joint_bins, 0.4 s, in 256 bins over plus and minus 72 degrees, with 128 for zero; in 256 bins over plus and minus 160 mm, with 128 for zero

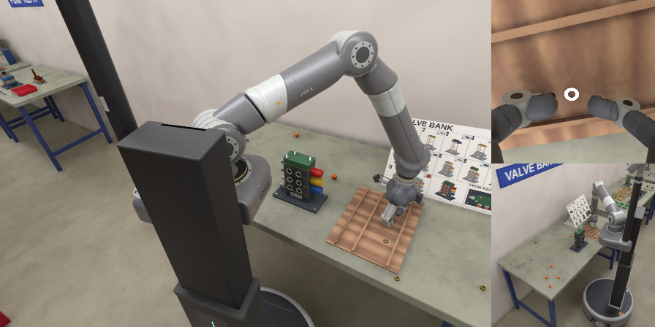R joints 45 65 -11 90 14 32 -50, 397 -459 16, -1 0 -100, 89 -47 -1, 29, tips 0 -27 158, 30 125 157, 0 25 160, -30 125 157. Torso joints 937. Base. Camera -457 -360 860, 71 40 -59, 41 -90 -12

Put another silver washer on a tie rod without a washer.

129 130 130 127 129 125 128 29 128 130 128 128 128 128 128 123 128 128 128 128 128 128 128 128
